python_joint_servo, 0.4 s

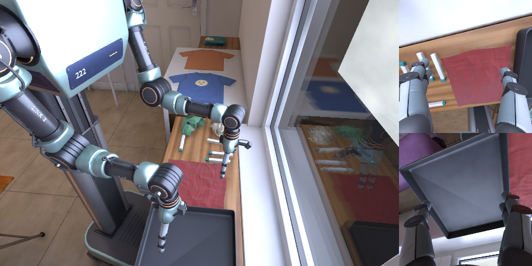R joints -1 -11 99 -11 -98 -92, 411 -180 143, 0 0 -100, 0 100 0, 126, tips 0 -75 146, 12 74 147, -12 74 147. L joints 16 -11 75 -10 -92 93, 503 159 130, 0 0 -100, 0 -100 0, 126, tips 0 75 145, 12 -74 147, -12 -74 147. Torso joints 851. Base. Camera 609 -479 846, -26 71 -66, 94 35 1
right.servo_j([-0.022, -0.193, 1.730, -0.195, -1.705, -1.601])
right.gripper.move(0.126)
right.move_thumb(0.000, -0.075, 0.146)
right.move_index(0.012, 0.074, 0.147)
right.move_middle(-0.012, 0.074, 0.147)
left.servo_j([0.279, -0.185, 1.317, -0.178, -1.601, 1.618])
left.gripper.move(0.126)
left.move_thumb(0.000, 0.075, 0.145)
left.move_index(0.012, -0.074, 0.147)
left.move_middle(-0.012, -0.074, 0.147)
torso.move(0.851)
base.move(0.000, 0.000, 0.000)

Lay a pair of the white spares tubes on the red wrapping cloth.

right.servo_j([-0.023, -0.193, 1.730, -0.195, -1.704, -1.601])
left.servo_j([0.197, -0.089, 1.373, -0.088, -1.573, 1.688])
left.gripper.move(0.103)
left.move_thumb(0.000, 0.060, 0.146)
left.move_index(0.012, -0.058, 0.147)
left.move_middle(-0.012, -0.058, 0.147)
